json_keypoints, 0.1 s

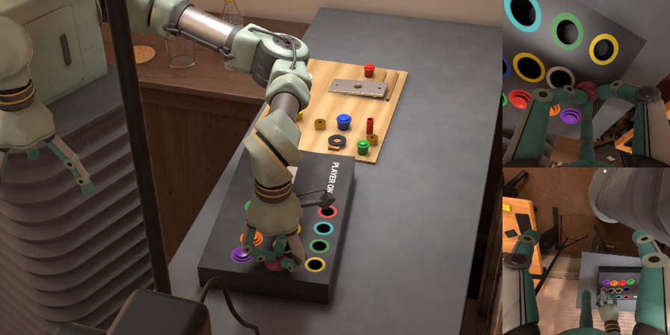R 305 -170 274, 0 0 -100, 0 100 0, 142, tips 0 -82 147, 71 41 147, -71 41 147. L 557 95 64, 0 0 -100, 99 -13 0, 10, tips 0 25 132, 7 -3 132, -7 -3 132. Base. Camera 1208 -625 1022, -55 57 -61, 74 67 -5
{"right": {"points": [305.1, -170.2, 394.3, 304.6, -251.2, 274.3, 304.8, -89.1, 274.4], "thumb": [0.0, -81.8, 146.7], "index": [70.7, 40.8, 146.7], "middle": [-70.7, 40.8, 146.7]}, "left": {"points": [557.5, 94.9, 183.5, 572.5, 92.7, 63.5, 542.3, 96.7, 63.5], "thumb": [0.0, 24.6, 132.4], "index": [7.2, -3.2, 132.1], "middle": [-6.7, -2.8, 132.1]}, "base": [0.0, 0.0, 0.000]}

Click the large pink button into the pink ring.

{"right": {"points": [304.6, -170.0, 394.4, 304.0, -251.1, 274.5, 304.2, -89.0, 274.3]}, "left": {"points": [557.2, 95.3, 163.8, 566.8, 94.0, 43.7, 547.0, 96.7, 43.8], "thumb": [0.0, 11.6, 127.4], "index": [-4.8, 2.8, 123.1], "middle": [5.3, 3.2, 123.1]}}
